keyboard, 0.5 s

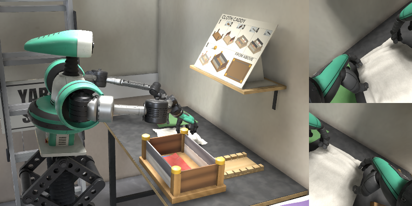R 176 791 1766, -2 99 11, 96 -2 29, 57, tips 15 11 124, 24 83 125, 6 83 126, -10 40 66, -22 39 60. L 126 796 1927, 4 99 -9, -96 1 -29, 58, tips 15 -11 124, 24 -83 125, 7 -83 125, -10 -40 66, -22 -39 60. Base. Camera 1660, 1 34 94, 100 -2 0

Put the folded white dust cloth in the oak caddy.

R> a2 f22 s1 L> f20
